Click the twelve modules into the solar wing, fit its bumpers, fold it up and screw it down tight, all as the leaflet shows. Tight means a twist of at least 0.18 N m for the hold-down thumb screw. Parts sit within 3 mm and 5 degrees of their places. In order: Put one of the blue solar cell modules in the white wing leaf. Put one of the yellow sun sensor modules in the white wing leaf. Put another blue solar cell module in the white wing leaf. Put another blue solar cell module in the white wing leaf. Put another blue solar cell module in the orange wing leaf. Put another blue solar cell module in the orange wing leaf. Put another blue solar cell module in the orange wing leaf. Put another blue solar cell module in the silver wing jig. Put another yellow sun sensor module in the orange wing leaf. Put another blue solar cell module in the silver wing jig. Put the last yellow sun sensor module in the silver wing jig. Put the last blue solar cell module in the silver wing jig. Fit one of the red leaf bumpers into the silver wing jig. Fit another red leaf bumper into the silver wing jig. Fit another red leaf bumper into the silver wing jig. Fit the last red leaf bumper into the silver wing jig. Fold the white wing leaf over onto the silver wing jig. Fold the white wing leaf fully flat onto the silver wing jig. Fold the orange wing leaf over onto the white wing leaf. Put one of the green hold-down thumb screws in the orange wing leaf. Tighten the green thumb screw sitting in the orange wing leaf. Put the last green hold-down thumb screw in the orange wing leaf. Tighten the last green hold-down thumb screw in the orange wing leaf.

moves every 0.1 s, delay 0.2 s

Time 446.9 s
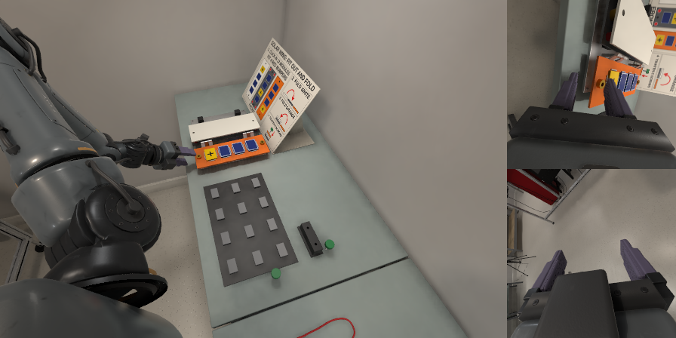C552 R382631122432559456487549586094e471603086 L442660388553567552568430521045e399540337 E572552

L516502501
L515501504
L514501504
L513501504
L508500503
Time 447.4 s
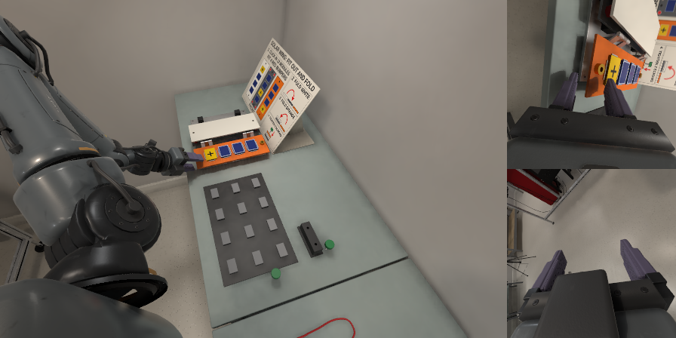C552 R382631123432559456487549586094e471603086 L450661384553567553568430521045e400541338 E571552

L502499501499499500500
L500495500498497498500
L500490500496495496500
L500487501494493494500
L499485502493492493500
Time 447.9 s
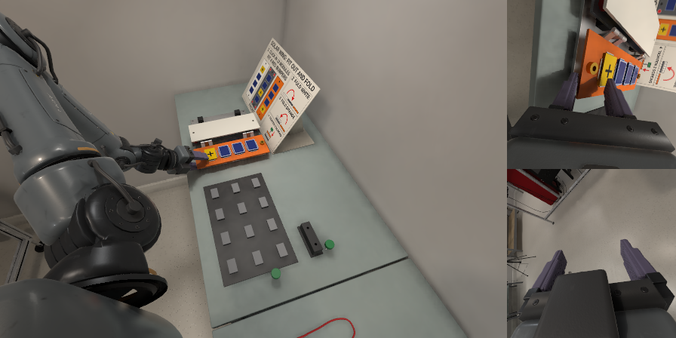C552 R382631123432559456487549586094e471603086 L453661385552567553567429523045e401541339 E572552

L499483503493490492500e493488486
L498483505492488491500e492489485
L497484506491488490500
L497485507491488490500
L497486507491488490500
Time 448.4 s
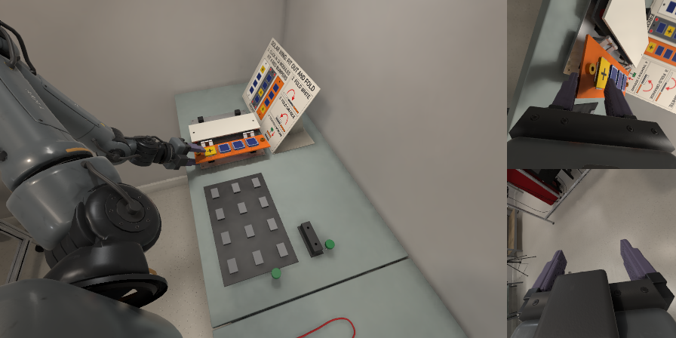C552 R382631122432559456487549586094e471603086 L452653385552567552552426544046e398535332 E571552

L496487508491487490500
L496489508491487490500
L496489509491488490500
L496491509491488490500
L496492509491488491500
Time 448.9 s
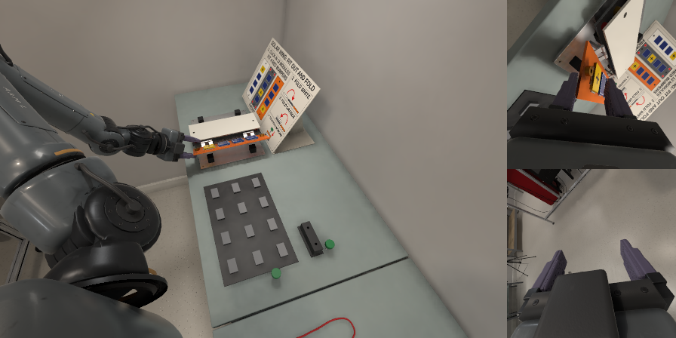C552 R382631122432559456487549586094e471603086 L449646388552567552525429566046e396530326 E572552

L496493508490488491500
L495493508491487490500
L495494508491487490500
L495495508491488491500
L496495508491488491500
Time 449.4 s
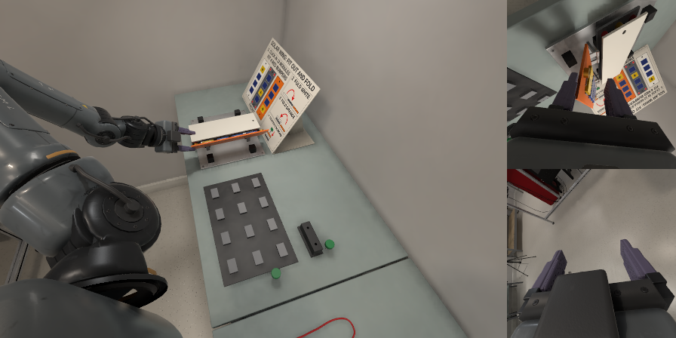C552 R382631122432559456487549586094e471603086 L447642392553567552500439579046e394529322 E572552

L496496508490487491500
L495496508490488491500
L495496507491488491500
L495497507491488491500
L495497508491488491500
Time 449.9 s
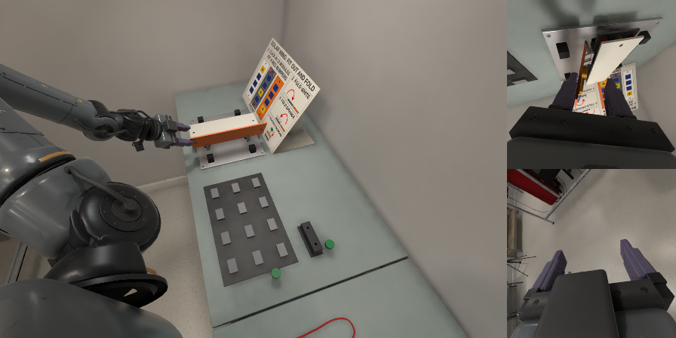C552 R382631122432559456487549586094e471603086 L444640396553567552468459586046e391530320 E572552

L496497508491488491500
L496498508491488490496
L497498509491488490500
L497498508490488491491
L498498508490488491500
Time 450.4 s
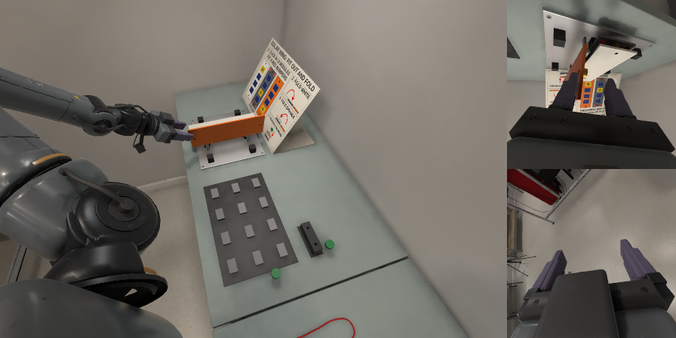C552 R382631122432559456487549586094e471603086 L442638400553567552443482580046e389532318 E572552

L499498508491488491496
L501499508491488491500
L502499508490488491495
L502500509490488491500
L502500510491488490500
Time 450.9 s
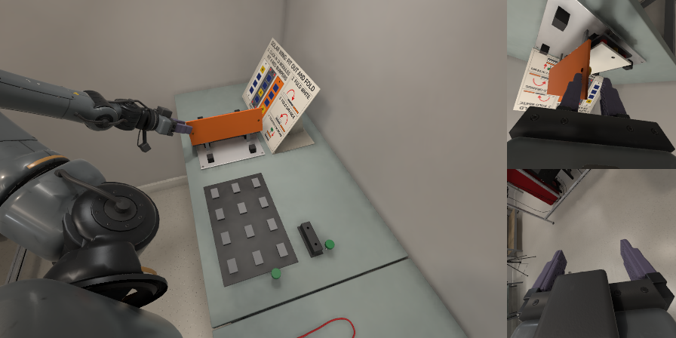C552 R382631122432559456487549586094e471603086 L441637404553567552425507566033e387535318 E572552

L501501512491488490500
L500502513491488491500
L501503514491488491500
L501504514490488491500
L499506515490488491500
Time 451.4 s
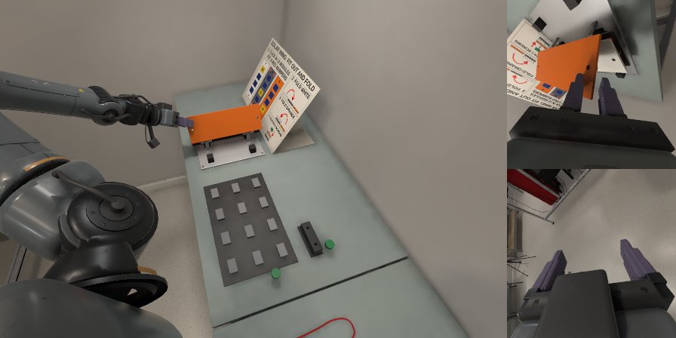C552 R382631122432559456487549586094e471603086 L442637410553567552416532544028e385541320 E572552

L499507516491488491500
L497510517491488491500
L496511517491488491500
L495512515492489491500
L495513513492489492500
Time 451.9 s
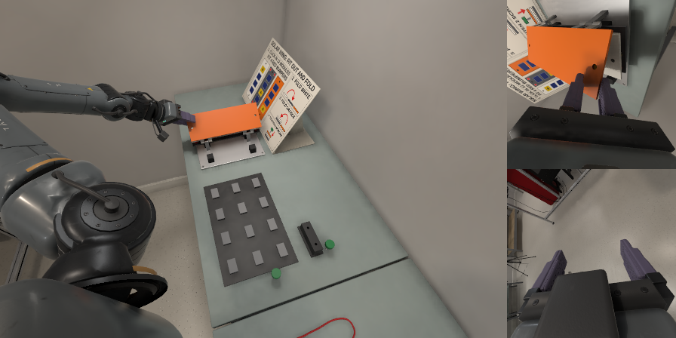C552 R382631123432559456487549586094e471603086 L441641418553567552416551519028e385548324 E572552

L495512510492490492500
L495511508493490492500
L494511507493490493500
L493510505493491494500
L491506502495494496500
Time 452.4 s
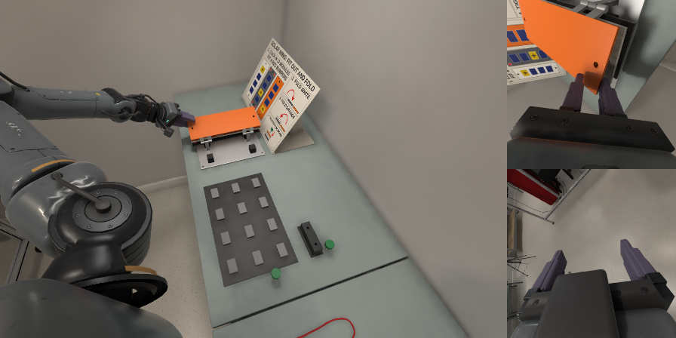C552 R382631123432559456487549586094e471603086 L438648425553567552426566491028e385558328 E572552

L488503499498497498500
L485501497
L486500496
L491500497
hold
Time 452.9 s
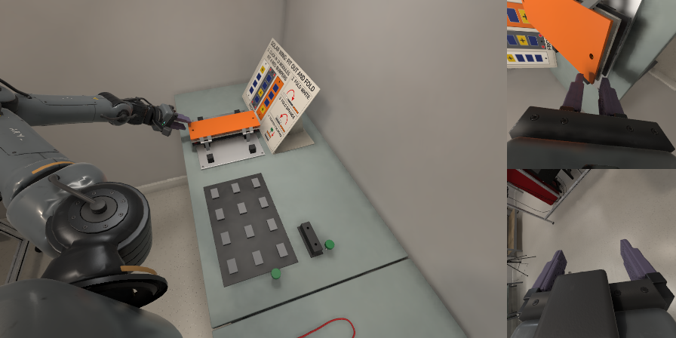C552 R382631123432559456487549586094e471603086 L434651426552567552432570479028e383561327 E571552

hold
hold
L494493494
L489485487500500500509
L489483482501502502500
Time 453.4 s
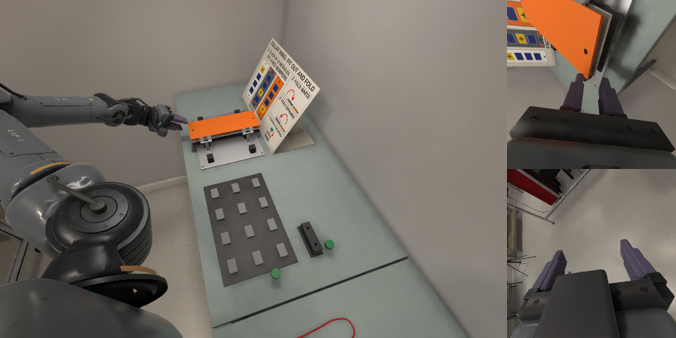C552 R382631123432559456487549586094e471603086 L431651425552567552432570479028e383561326 E571552

L496484479502506506500
L511489474505513513500e505468493
L525494470507519518500e512463500
L532498468508522520500
L533500469508523521500
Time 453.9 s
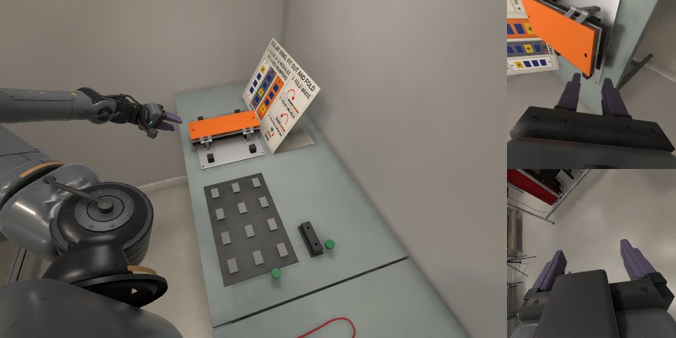C552 R382631122432559456487549586094e471603086 L427644417551569551426565485037e381549319 E572552

L534501469507524520500
L534501470506525519500
L534501470505525519500
L534501470505525519500
L532501471504526518500
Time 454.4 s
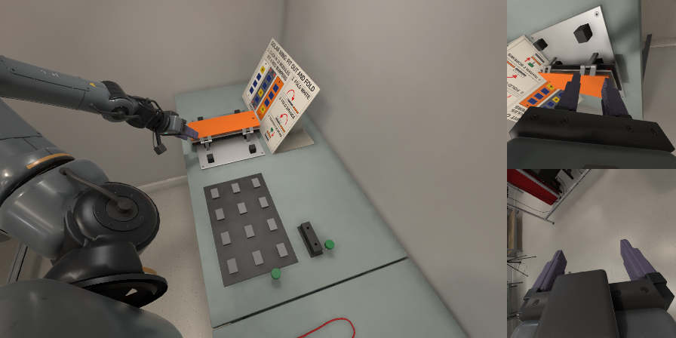C552 R382631123432559456487549586094e471604086 L447643398541582541410528534037e391533322 E572552

L529501472503527517500
L527501474503528516500
L526501476502528515500
L527502475501528514500
L529503473500528514500
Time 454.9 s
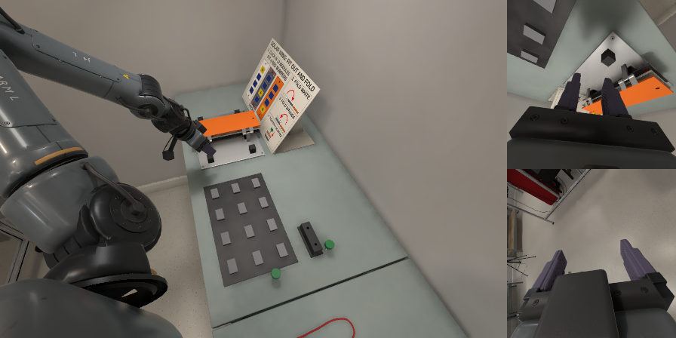C552 R382631123432559456487549586094e471604086 L464644382529591530435496576037e404524329 E572552

L531503472500529514500
L533503470499530513500e531502521
L535504468499529512500
L537505466498529511500
L539505465497530510500
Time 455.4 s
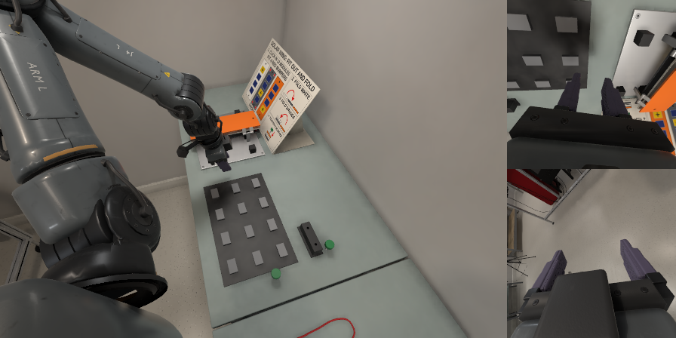C552 R382631123432559456487549586094e471603086 L480645367517597517487485598037e418523339 E572552

L539505465496529509500e539522527
L538505467496528508500e544519522
L535505470496526507500e546514516
L527504476496521505500
L519502483496515503500
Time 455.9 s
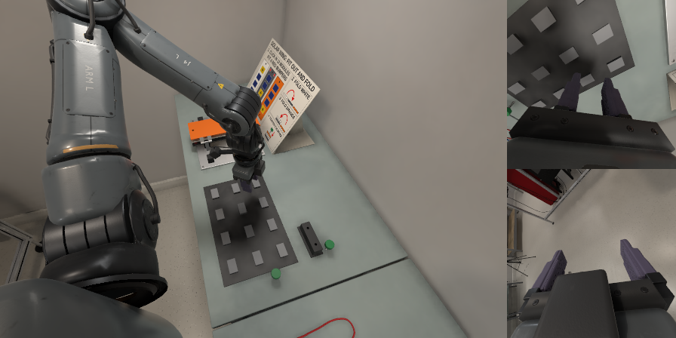C552 R382631123432559456487549586094e471603086 L501648348505600506543493590037e439533353 E572552

L510501491498509502500
L504500497
hold
hold
B500500499
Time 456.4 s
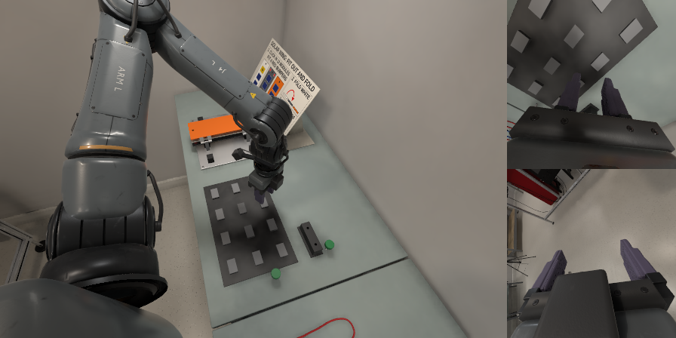C552 R382631123432559456487549586094e471604086 L509649340499600501564500577037e453534355 E572552

B500500492
B499500479
B498500464
B498500451
B498500440
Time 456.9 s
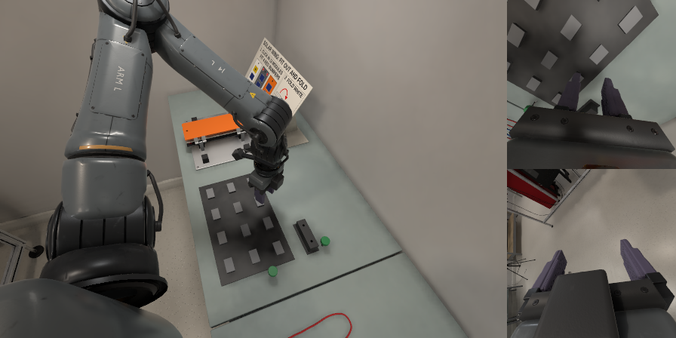C552 R382631123432559456487549586094e473603086 L509649340500600500564500577037e451534355 E572552

B497500433
B497500430
B497500432
B497500437
B498500446
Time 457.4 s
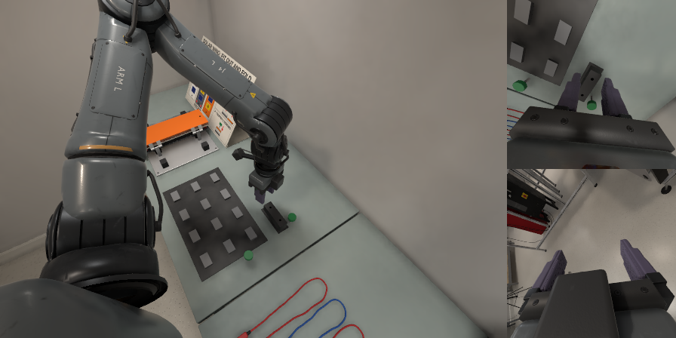C552 R382631122432559456487549586094e475603086 L509649340499600500564500577037e449534355 E571552

B499500458
B499500473
B499500488
hold
hold
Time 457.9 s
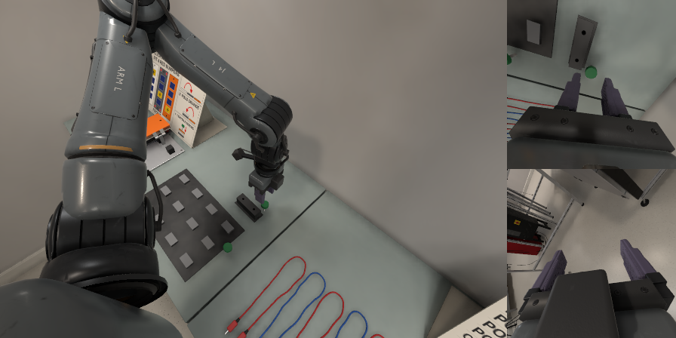C552 R382631122432559456487549586094e471603086 L509649340499600500564500577037e452534355 E571552

hold
hold
hold
L500503500500504500500
L500506500500508500500
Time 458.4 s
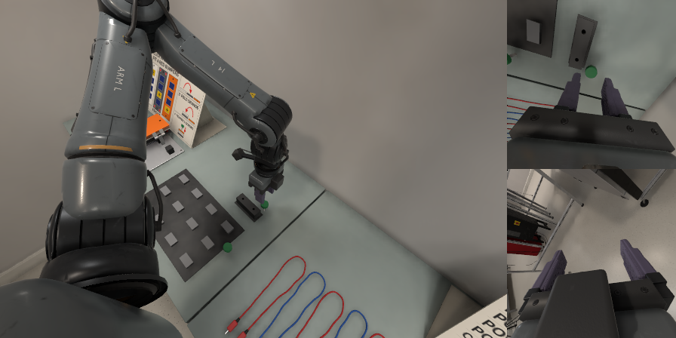C552 R382631123432559456487549586094e471603086 L509649340500600500564500577037e453534355 E571552

L501509499500513500500
L501511499500516500500
L501511499499514500500
L500511499499510500500
L500515500500506500500
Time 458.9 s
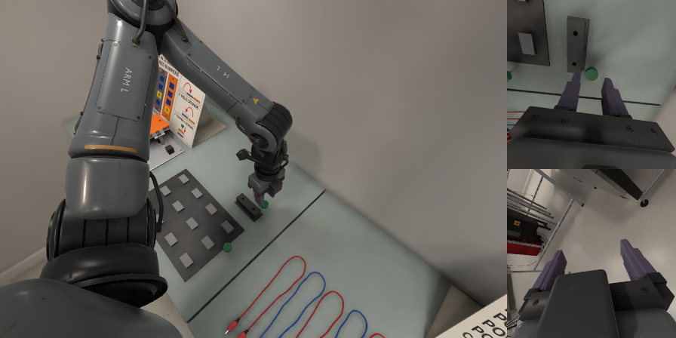C552 R382631123432559456487549586094e471603086 L510654340500600500579500562037e455535356 E572552

L500519500
L500517500
L500512499
L500506500
hold
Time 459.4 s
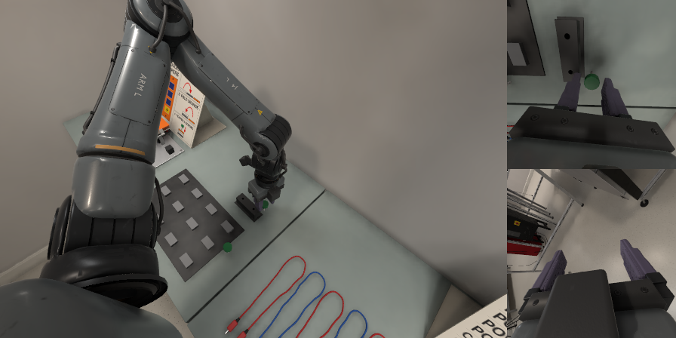C552 R382631123432559456487549586094e471603086 L510662340499600500583501556037e460539357 E572552

hold
L500500500500500500476
hold
hold
hold
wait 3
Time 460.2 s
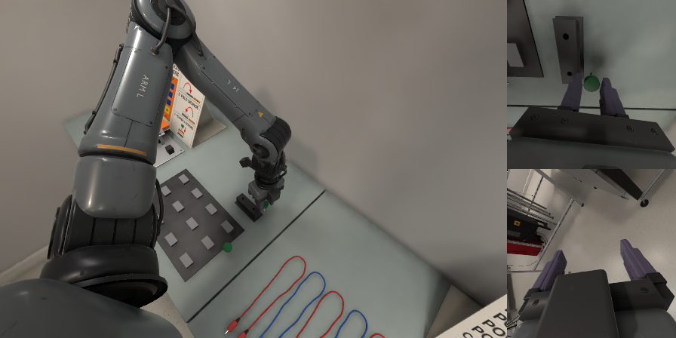C552 R382631123432559456487549586094e471603086 L510663340499600500583500556025e461540357 E572552

hold
L500490500
L499479500
L497471503
L493470506500499500500
L483474515500497500500e466487493
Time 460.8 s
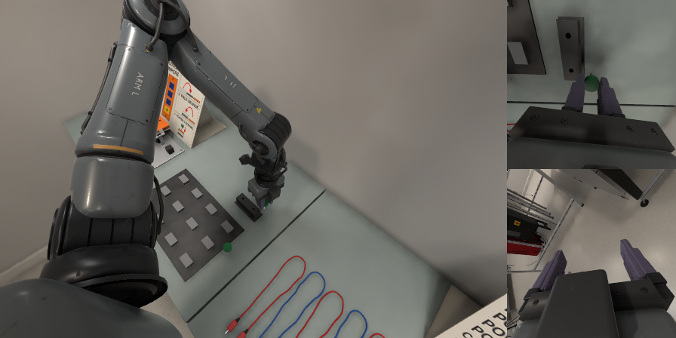C552 R382631122432559456487549586094e471603086 L510658340500600500583500556024e458538357 E571552

L471481524500494500500e459489491
L464487530500493500500e457489489
L461491533500493500500e463487485
L461492534500493501500e470485483
L460492534500493501500e475483481
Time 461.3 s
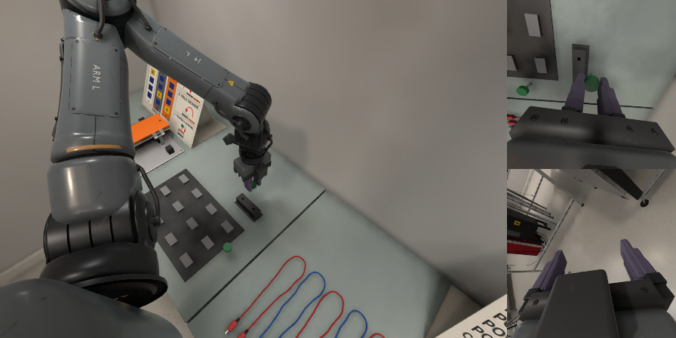C552 R382631122432559456487549586094e471603086 L498646350500600500578500562024e439531352 E571552

L460492534500493500500e479484481
L460492534501493500500
L461492534501492500500
L461492534500492500500
L461492534500493501500
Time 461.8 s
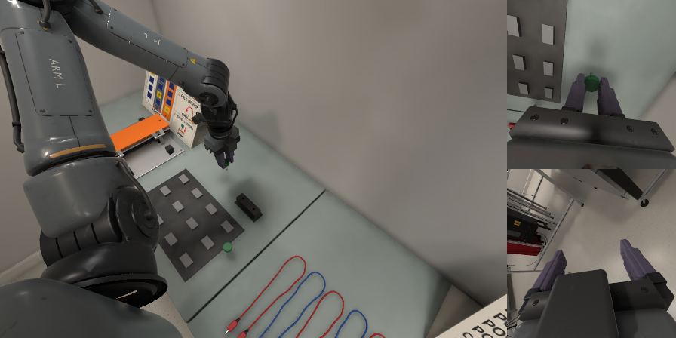C552 R382631122432559456487549586094e471603086 L476642368500600500570500572024e425523342 E572552

L460492534500492501500
L461493534501492500500
L461495534501492500500
L461497535500492500500
L461497535500493500500
